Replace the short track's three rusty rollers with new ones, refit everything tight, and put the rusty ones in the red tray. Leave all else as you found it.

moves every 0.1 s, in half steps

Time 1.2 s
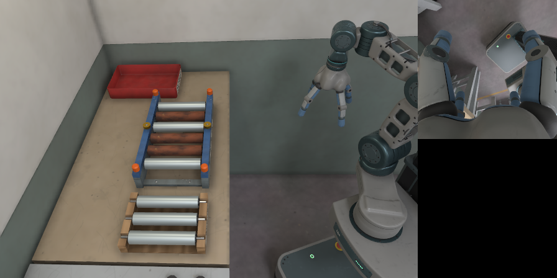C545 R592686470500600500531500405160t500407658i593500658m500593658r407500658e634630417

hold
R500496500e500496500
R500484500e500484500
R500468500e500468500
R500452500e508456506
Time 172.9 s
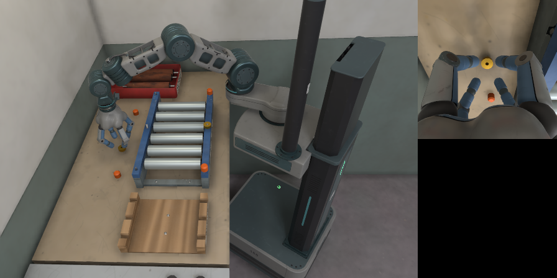C545 R403719472500600499567500426050t500466658i534500657m500534657r466500657e469632493

R500520500e495514502
R500540500
R499546502
R499538502502500501500
R502524501
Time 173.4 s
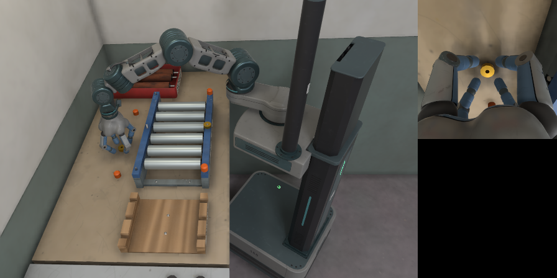C545 R403728472500600500567500426050t500466658i534500657m500534657r466500657e467636493

R501512498500500500500
hold
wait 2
Rt500506500i495500500m500495500r505500500
hold
Rt500506500i495500500r505500500
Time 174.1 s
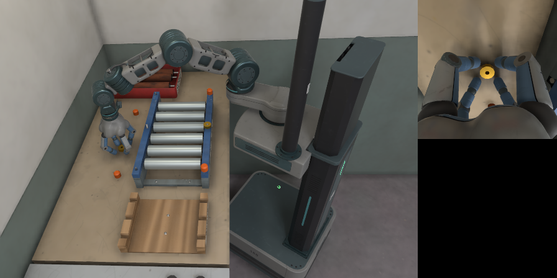C545 R403728472500600500567500426042t500470658i531500657m500531657r469500658e466636492

Rt500506500i495500500m500495500r505500500
Rt500506500i495500500m500495500r505500500
Rt500506500i495500500r505500500
Rt500506500i495500500m500495500r505500500
Rt500506500i495500500m500495500r505500500
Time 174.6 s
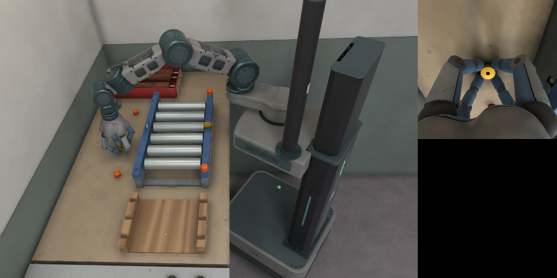C545 R403728472500600500567500426028t500479658i524500657m500525657r476500658e466636492

Rt500504500i495500500m500495500r505500500
Rt500500499i500500499m500501500r505500500
Rt500506497i493500497m500492497r507500497
Rt500515493i480500490m500480490r518500490
Rt500521489i471500483m500470483r527500483
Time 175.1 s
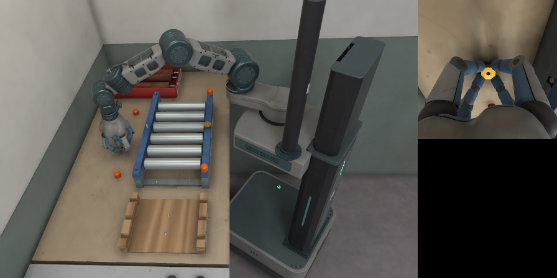C545 R403728472500600500567500426023t500481658i522500657m500523658r480500657e466636492

Rt500516492i476500488m500476487r522500488
Rr521500488
Ri477500488
hold
hold
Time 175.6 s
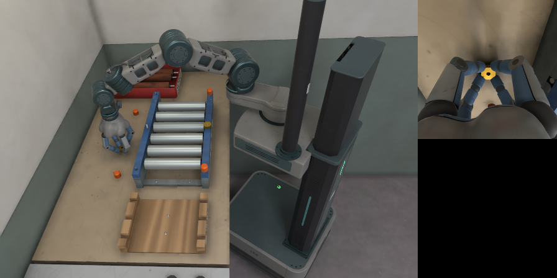C545 R403728472500600500567500426022t500482657i521500657m500523657r480500657e466636492

R500472500
R500442500
R500422500
R502418501t500516491i475500486m501475486r522500487
R505418503500498500500t500519490i472500484m501472484r525500485
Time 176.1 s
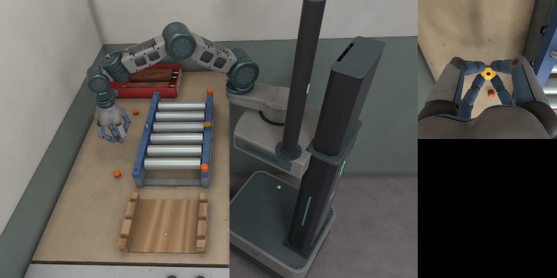C545 R403712472499600500567500426022t500482657i521500657m500523657r480500657e470631493

R513422506500494500500t500520488i470500481m501469481r528500482
R533440514501484498500t500521488i468500480m501467480r529500481
R557460520501474498500m501468480
R571478527500466500500m501468480
R575492529500462500500
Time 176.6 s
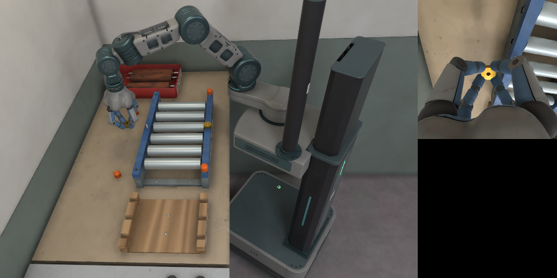C545 R415700477499600500581501442021t500482657i521500657m500523657r481500657e481620499

R575500529501464498500
R570502524501466498500
R551508518498476499500
R530518512498486499500
R513516506501494498500
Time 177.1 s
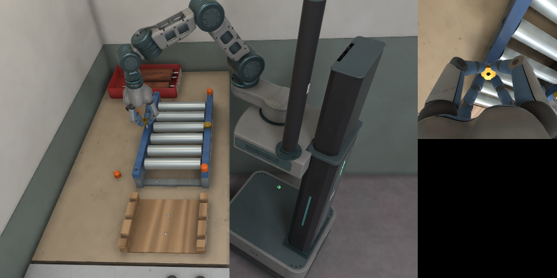C545 R429703482499600500592501461021t500482657i521500657m500523657r481500657e493614506

R504506502501498498500
hold
hold
Rm501467480
hold
R500502500m501467480
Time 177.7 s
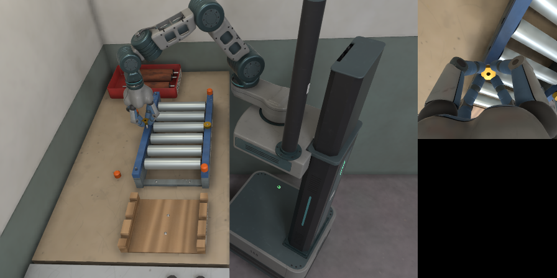C545 R429703482500600500592500462021t500482657i521500657m500523657r481500657e493614506

R500506500m501467480r529501482
R500508500m501467480r529501482
R500510500i468501480m501467480r529501482
R499510502i468501480m501467480r529501482
R499510502t500520489i468501480m501467480r529501482
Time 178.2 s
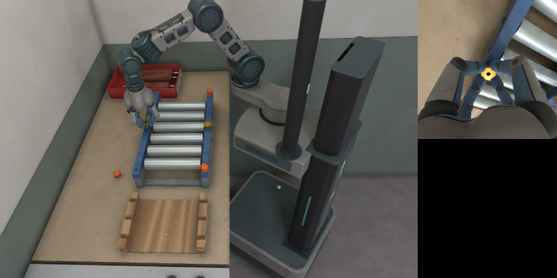C545 R429706482500600500592500462021t500482657i521500657m500523657r481500657e492614505

R500510500i468501480m502467480r529501482
R500510500i468501480m502467480r529501482
R500508500i468501480m502467480r529501482
Ri468501480m502467480r529501482
Ri468501480m502467480r529501482
Ri468501480m502467480r529501482
Ri468501480m502467480r529501482
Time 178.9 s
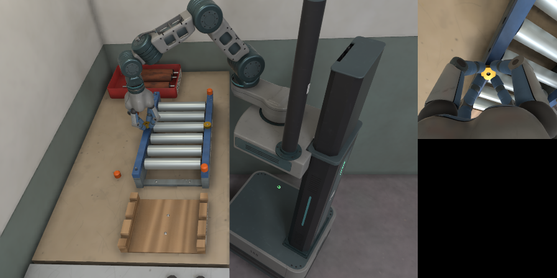C545 R429707482500600500592500461021t500482657i521500657m500523657r481500657e491615505

R500500500500508500500i468501480m502467480r529501482
R500500500500546500500i468501480m502467480r529501482
R498500499500586500500i468501480m502467480r529501482
R498500499499608502500i468501480m502467480r529501482
R498500499501612503500i468501480m502467480r529501482
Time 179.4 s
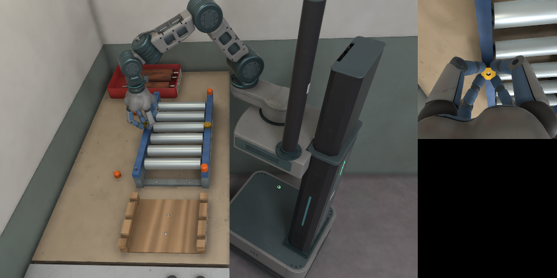C545 R429707482500600500552500415021t500482657i521500657m500523657r481500657e491614505

R498500499500614500500i468501480m502467480r529501482e500500500
R496500498500614500500i468501480m502467480r529501482
R496500498500612500500i468501480m502467480r529501482
R495500497499614502500i468501480m502467480r529501482
R495500497499614502500i468501480m502468480r529501482
